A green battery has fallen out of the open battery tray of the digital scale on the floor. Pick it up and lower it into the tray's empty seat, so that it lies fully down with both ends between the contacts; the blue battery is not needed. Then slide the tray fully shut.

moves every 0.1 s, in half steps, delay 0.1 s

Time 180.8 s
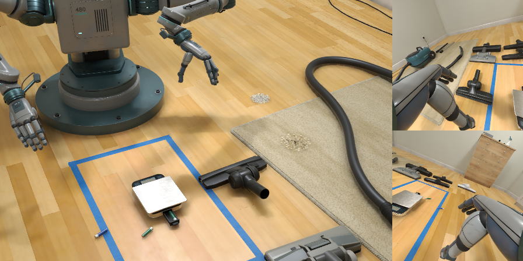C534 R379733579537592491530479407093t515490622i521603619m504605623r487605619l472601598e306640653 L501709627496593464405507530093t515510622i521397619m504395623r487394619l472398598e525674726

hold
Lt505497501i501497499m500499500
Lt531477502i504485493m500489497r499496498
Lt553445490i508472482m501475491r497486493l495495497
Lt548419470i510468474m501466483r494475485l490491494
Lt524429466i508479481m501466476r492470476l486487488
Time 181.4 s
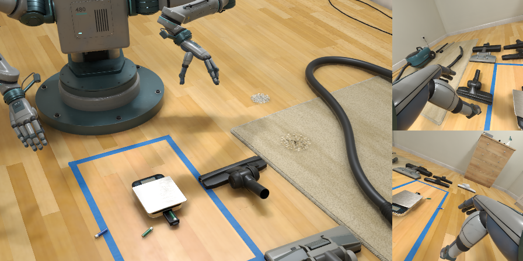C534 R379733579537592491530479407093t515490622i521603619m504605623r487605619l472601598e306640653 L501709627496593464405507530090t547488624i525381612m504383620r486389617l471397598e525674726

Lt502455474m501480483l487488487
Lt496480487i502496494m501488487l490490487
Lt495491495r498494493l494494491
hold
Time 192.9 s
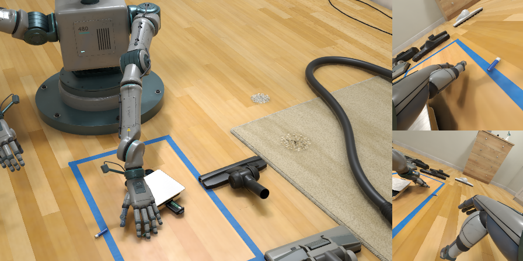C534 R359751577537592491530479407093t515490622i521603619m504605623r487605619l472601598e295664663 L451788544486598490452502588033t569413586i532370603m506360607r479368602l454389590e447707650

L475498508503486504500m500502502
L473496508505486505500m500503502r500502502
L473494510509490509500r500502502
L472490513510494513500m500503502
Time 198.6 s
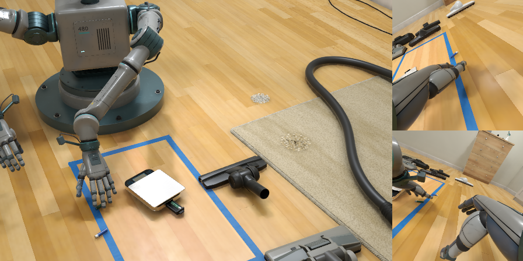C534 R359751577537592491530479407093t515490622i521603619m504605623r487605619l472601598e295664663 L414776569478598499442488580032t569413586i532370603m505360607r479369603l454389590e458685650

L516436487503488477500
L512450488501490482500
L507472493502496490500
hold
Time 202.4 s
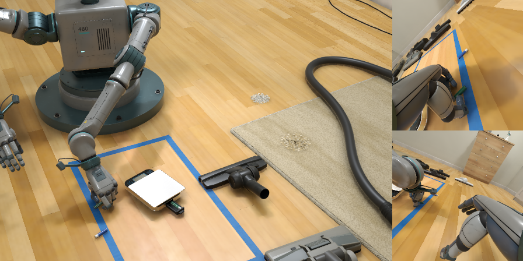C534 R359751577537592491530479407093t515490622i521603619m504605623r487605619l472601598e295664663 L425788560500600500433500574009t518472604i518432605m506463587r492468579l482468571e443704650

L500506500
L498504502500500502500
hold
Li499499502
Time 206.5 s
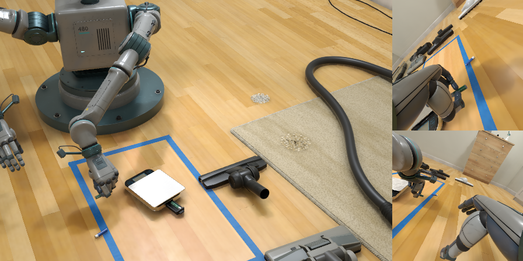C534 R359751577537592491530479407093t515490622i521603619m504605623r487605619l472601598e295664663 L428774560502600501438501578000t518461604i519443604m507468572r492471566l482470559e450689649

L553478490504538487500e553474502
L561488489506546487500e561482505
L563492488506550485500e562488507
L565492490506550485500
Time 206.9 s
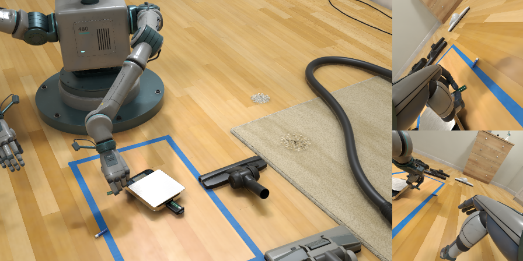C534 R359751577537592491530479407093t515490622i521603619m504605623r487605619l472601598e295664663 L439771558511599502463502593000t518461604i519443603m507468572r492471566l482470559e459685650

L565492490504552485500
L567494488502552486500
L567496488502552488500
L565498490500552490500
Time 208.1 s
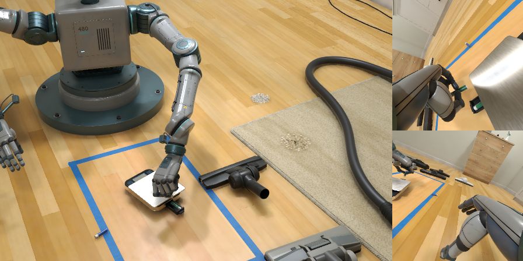C534 R359751577537592491530479407093t515490622i521603619m504605623r487605619l472601598e295664663 L482770551525594478566500575000t518461603i520442604m507468572r492471566l482470559e491702660

L518506497500506498500
hold
hold
hold
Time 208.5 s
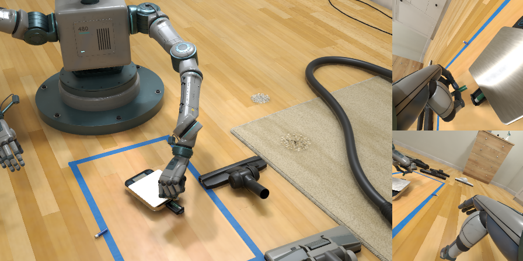C534 R359751577537592491530479407093t515490622i521603619m504605623r487605619l472601598e295664663 L485771550525594477569500572000t518461603i520442604m507468572r492471566l482470559e489705660

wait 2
L501512504500502502500
L502524510503502504500
L500534512505502505500
L498532512505504505500
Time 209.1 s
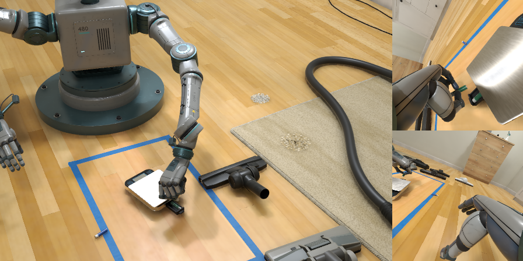C534 R359751577537592491530479407093t515490622i521603619m504605623r487605619l472601598e295664663 L485774551523595477570500572000t518461603i520442604m507468572r492471566l482470559e489706660

L496530511505504503500
L495524509505502503500
L493518507505500503500
L495514507503500504500
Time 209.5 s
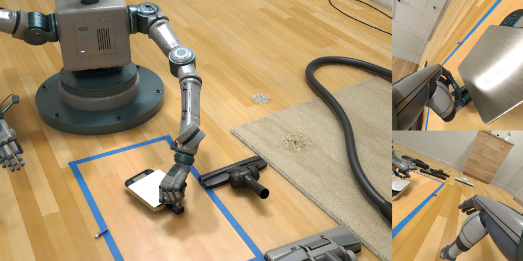C534 R359751577537592491530479407093t515490622i521603619m504605623r487605619l472601598e295664663 L484780554520596480571500570000t518461603i520442604m507468572r492471566l482470559e487710660

L495510505503500504500
L495506505
L495504505502500502500
hold
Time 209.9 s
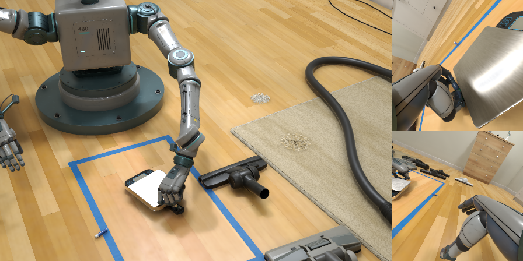C534 R359751577537592491530479407093t515490622i521603619m504605623r487605619l472601598e295664663 L483782555517597482571500570000t518461603i520442604m507468572r492471566l482470559e487711660

hold
hold
hold
L500502500
L500506500
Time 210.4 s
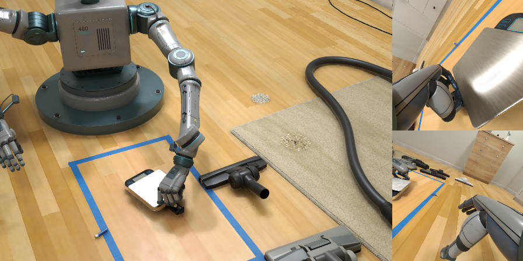C534 R359751577537592491530479407093t515490622i521603619m504605623r487605619l472601598e295664663 L483783555517597483571500570000t518461603i520442604m507468572r492471566l482470559e487711660

hold
hold
hold
L500502500
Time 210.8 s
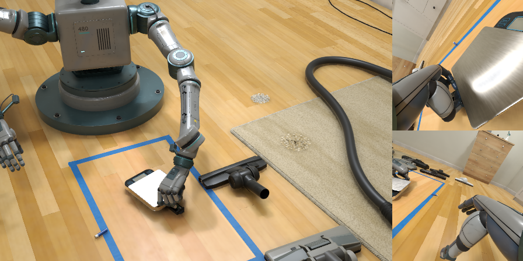C534 R359751577537592491530479407093t515490622i521603619m504605623r487605619l472601598e295664663 L483783555517597483571500570000t518461603i520442604m507468572r492471566l482470559e486711660

L500504500
L500504500
hold
hold
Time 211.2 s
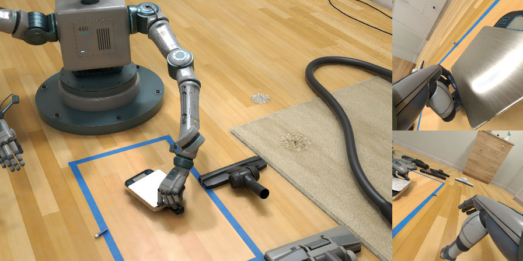C534 R359751577537592491530479407093t515490622i521603619m504605623r487605619l472601598e295664663 L483784555517597483571500570000t518461603i520442604m507468572r492471566l482470559e486712660

hold
L502500498
Lt501497498i500503498r500500499
L502502498t500499499i500501499
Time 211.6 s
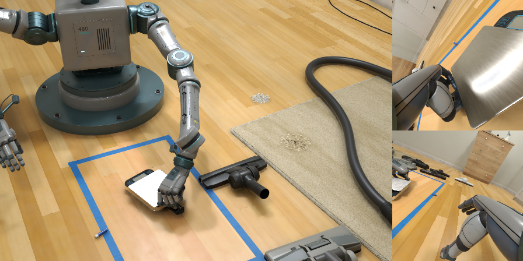C534 R359751577537592491530479407093t515490622i521603619m504605623r487605619l472601598e295664663 L483784555517597483571500570000t518461603i520442604m507468572r492471566l482470559e485712659

Lt500501500i500499500r499500500l499500500
Lt500506502i500494502m500500502r500500502l500500502
Lm500500503
Li499496501m500499507r500500503l501499504
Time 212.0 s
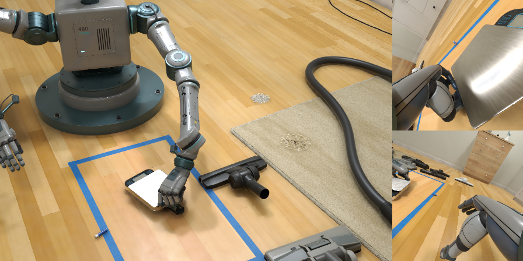C534 R359751577537592491530479407093t515490622i521603619m504605623r487605619l472601598e295664663 L483784555517597483571500570000t518463603i519439605m507468573r492471567l482470559e484712659

Lr500500503
Lt499502500r500500503
L500500500t499507500i499495500m500499503r500499503l500500502
L504492499500498500500t497520502i498484500m500499503r500499503l500500502
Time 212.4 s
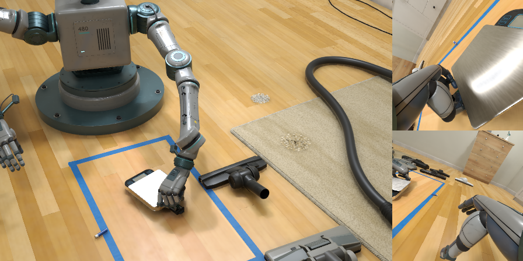C534 R359751577537592491530479407093t515490622i521603619m504605623r487605619l472601598e295664663 L483784555517597483571500570000t518465604i519437605m507467579r492471570l482469562e484712659

L510482498500492502500t497524510i497477512m500499503r500499503l500499502
L521476503502480502500t498530517i498471515m499498505r499499505l500499506
L530476510505466503500t500527514i499478510l500499506
L539474516507454505500t501518507l500499505e548458523
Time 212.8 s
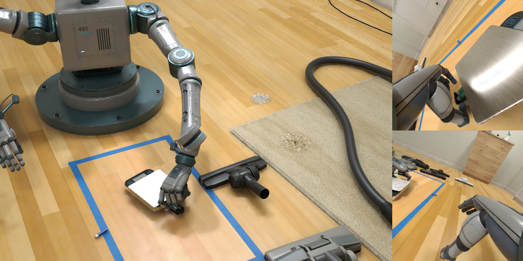C534 R359751577537592491530479407093t515490622i521603619m504605623r487605619l472601598e295664663 L486781555518597485566500575036t515491615i515412618m506465583r492469575l482468566e488709660

L540480520507448505500t500509501i500493498r500500501e542458520
L533492517507456503500m500499501
L526506512505468503500t499502500
L513518506502484502500
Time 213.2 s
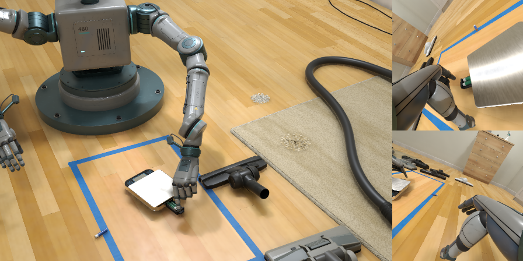C534 R359751577537592491530479407093t515490622i521603619m504605623r487605619l472601598e295664663 L494777559518598496536497593063t515509622i515398619m506464586r491469578l482468570e497701664

L504528501
L500526498
L500516498
L502506500
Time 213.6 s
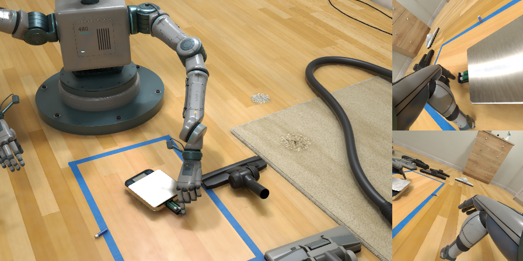C534 R359751577537592491530479407093t515490622i521603619m504605623r487605619l472601598e295664663 L496782560518598498529496596065t515510622i515397619m506463587r491469578l482468570e495702663

hold
hold
hold
hold
L498488498
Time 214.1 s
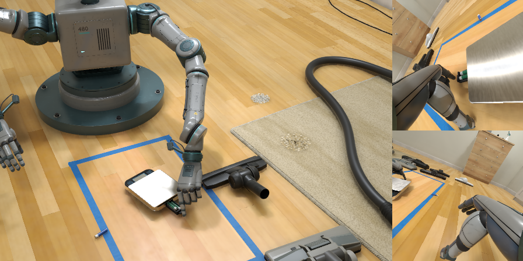C534 R359751577537592491530479407093t515490622i521603619m504605623r487605619l472601598e295664663 L496783560518598498529496596065t515510622i515397619m506463587r491469578l482468570e495703663

L494476499
L487476506501498504500
L482484513503498508500
L475490520504500510500
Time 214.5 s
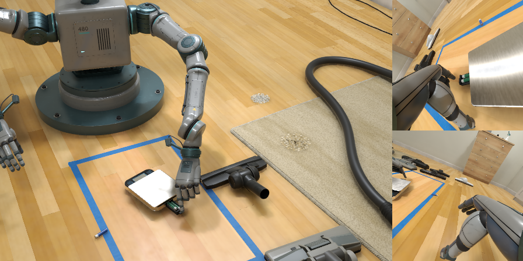C534 R359751577537592491530479407093t515490622i521603619m504605623r487605619l472601598e295664663 L493778561515599499528496596065t515510622i515397619m506463587r491469578l482468570e497699664

L473496522504500512500
L481504519504500512500
L488508512502500510500
L495510505501500506500
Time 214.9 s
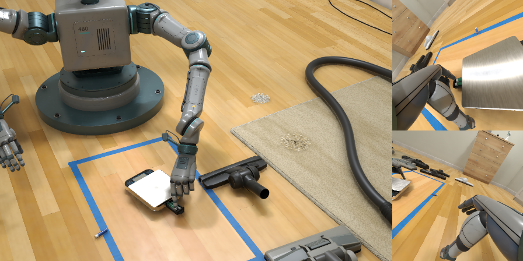C534 R359751577537592491530479407093t515490622i521603619m504605623r487605619l472601598e295664663 L489779565508600501529497596065t515510622i515397619m506463587r491469578l482468570e500698667

L498510500
L500510500
L500506500
hold
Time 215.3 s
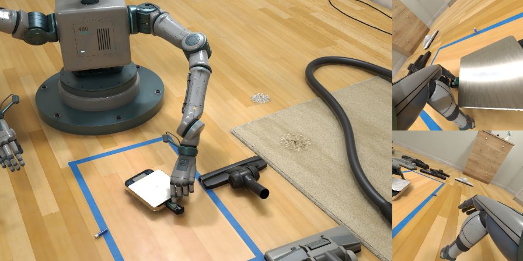C534 R359751577537592491530479407093t515490622i521603619m504605623r487605619l472601598e295664663 L488781565507600501529497596065t515510622i515397618m506463587r491469578l482468570e500699667

hold
hold
L502502500
L502504500
L502504500
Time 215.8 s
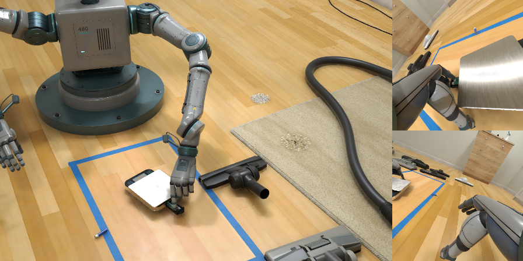C534 R359751577537592491530479407093t515490622i521603619m504605623r487605619l472601598e295664663 L488781565507600501529497596065t515510622i515397618m506463587r491469578l482468570e500699666

L504500497
L505492493499500496500
L509484491499500492500
L520484483498500488500
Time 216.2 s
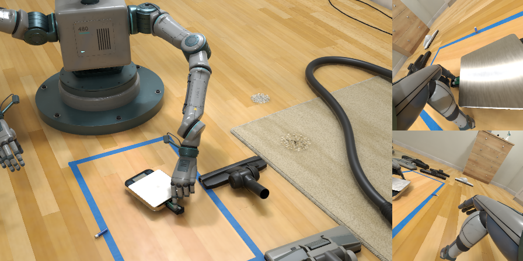C534 R359751577537592491530479407093t515490622i521603619m504605623r487605619l472601598e295664663 L489780564509600501529497596065t515510622i515396618m506463587r491469578l482468570e499699666

L529496477496500488500
L525510480497500492500
L518520487499500496500
L511520492500500498500
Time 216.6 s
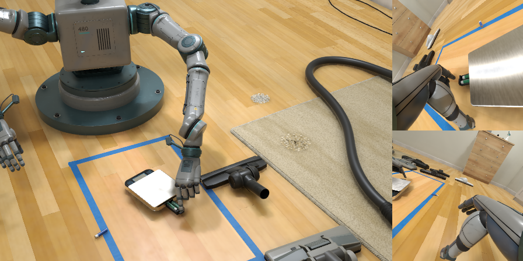C534 R359751577537592491530479407093t515490622i521603619m504605623r487605619l472601598e295664663 L495780560515599499529496596065t515510622i515396618m506463587r491469578l482468570e495702663

L506516497
L502510500
hold
hold
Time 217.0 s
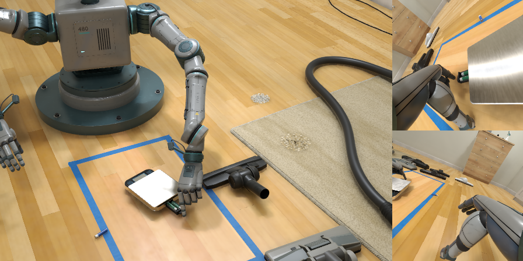C534 R359751577537592491530479407093t515490622i521603619m504605623r487605619l472601598e295664663 L496783559516599499529496596065t515510622i515396618m506463587r491469578l482468570e494704663

hold
hold
L498488500
L494476503e513486508
L487476510500500502500
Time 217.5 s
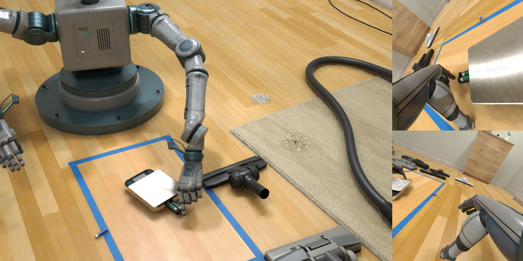C534 R359751577537592491530479407093t515490622i521603619m504605623r487605619l472601598e295664663 L496781559516599499529496596065t515510622i515396618m506463587r491469578l482468570e494703663

L481482519501500506500
L475490524504500510500
L472498529504500512500
L475504524504500510500
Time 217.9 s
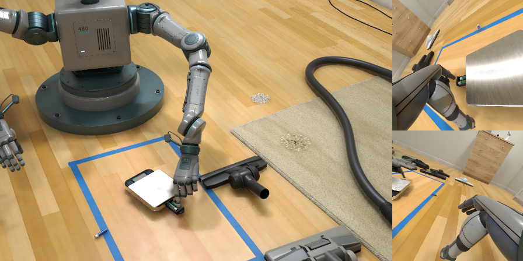C534 R359751577537592491530479407093t515490622i521603619m504605623r487605619l472601598e295664663 L490778565510600500529497596065t515510622i515396618m506463587r491469578l482468570e500698667

L484508517503500506500
L491510509
L497508505500500502500
hold
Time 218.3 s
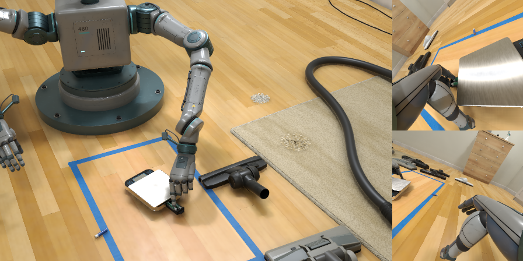C534 R359751577537592491530479407093t515490622i521603619m504605623r487605619l472601598e295664663 L488780567507600502529496596065t515510622i515396618m506463587r491469578l482468570e502698668

L500502500
hold
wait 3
L500502500
L500504500
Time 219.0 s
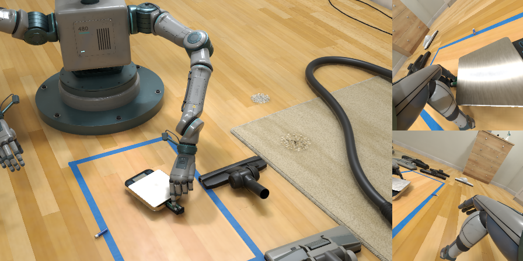C534 R359751577537592491530479407093t515490622i521603619m504605623r487605619l472601598e295664663 L488780567507600502529497596065t515510622i515396618m506463587r491469578l482468570e502698668

hold
L500502500
L500502500
L502504498
L504504497
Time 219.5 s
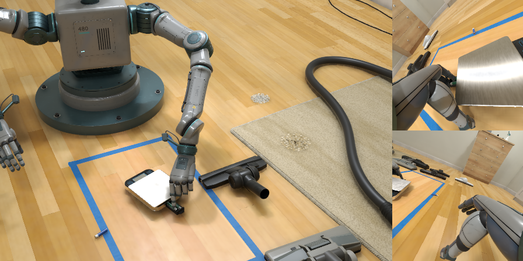C534 R359751577537592491530479407093t515490622i521603619m504605623r487605619l472601598e295664663 L488781567507600501529497596065t515510622i515396618m506463587r491469578l482468570e501698668

L504504497
L506504497
L505502495
L503502495
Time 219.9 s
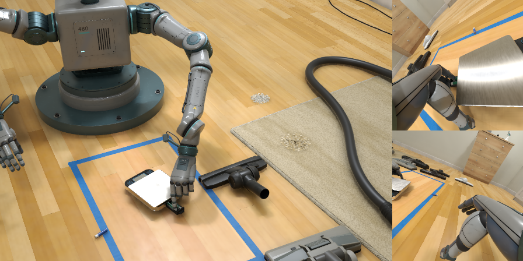C534 R359751577537592491530479407093t515490622i521603619m504605623r487605619l472601598e295664663 L489781566507600501529497596065t515510622i515396618m506463587r491469578l482468570e501699667

L503502495
Li501501500
L502502498
hold
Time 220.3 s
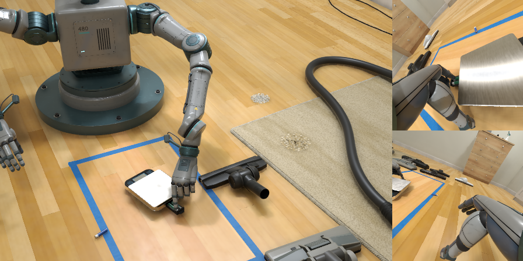C534 R359751577537592491530479407093t515490622i521603619m504605623r487605619l472601598e295664663 L489781565507600501529497596065t515510622i516396618m506463587r491469578l482468570e500700667

L500502500i500501501
hold
hold
L502498500
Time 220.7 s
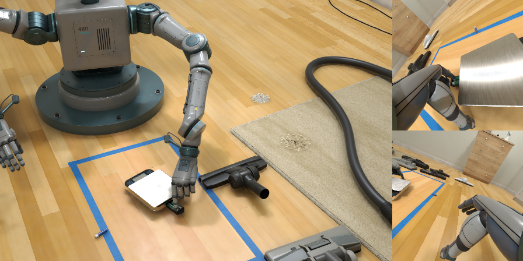C534 R359751577537592491530479407093t515490622i521603619m504605623r487605619l472601598e295664663 L489781565507600501529497596065t515510622i516396618m506463587r491469578l482468570e500700667

L504494497500500498500
L507488493499500494500
L510484488498500490500
L520490483496500488500
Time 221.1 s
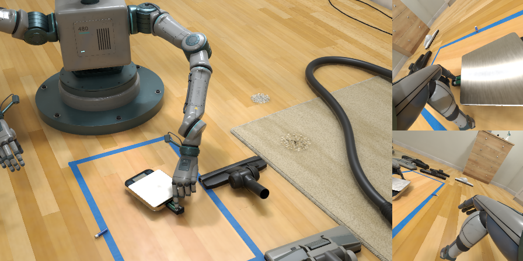C534 R359751577537592491530479407093t515490622i521603619m504605623r487605619l472601598e295664663 L491779564510600501529497596064t515510622i516397619m506463587r491469578l482468570e499698666

L527502480496500490500i500499500
L522512482499500494500
L512518488499500496500
L507518493
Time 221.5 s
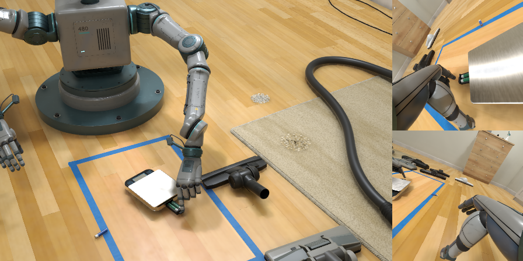C534 R359751577537592491530479407093t515490622i521603619m504605623r487605619l472601598e295664663 L496780560516599499529496596065t515510622i516397619m506463587r491469578l482468570e496701664

L504516497
hold
hold
L500500500
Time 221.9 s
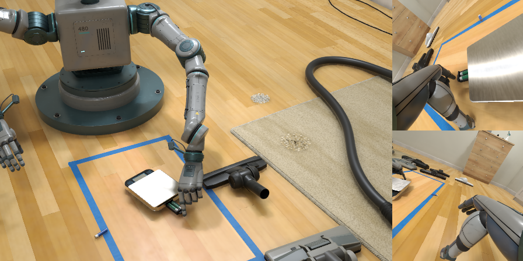C534 R359751577537592491530479407093t515490622i521603619m504605623r487605619l472601598e295664663 L496783560516599499529496596065t515510622i516396619m506463587r491469578l482468570e495703663

hold
hold
L497500505501500506500
L492500511504500512500
L488500516508500515500
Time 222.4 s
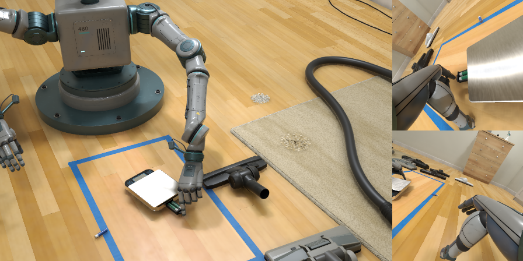C534 R359751577537592491530479407093t515490622i521603619m504605623r487605619l472601598e295664663 L495783561512599500529496596065t515510622i516396618m506463587r491469578l482468570e496703664

L487498518511500519500
L483496521514498522500
L481496521516498524500
L481496521516500524500i500501500
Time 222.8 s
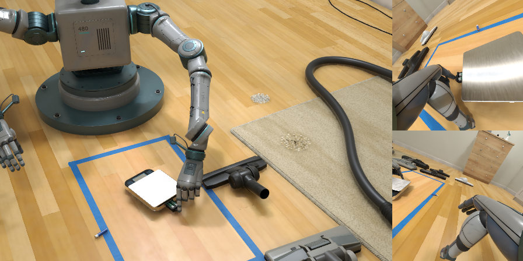C534 R359751577537592491530479407093t515490622i521603619m504605623r487605619l472601598e295664663 L492782565498600508529492596065t515510622i516396618m506463587r491469578l482468570e497704665

L483496521514500522500
L484496517513500518500
L488498514510500515500
L490498512507500509500
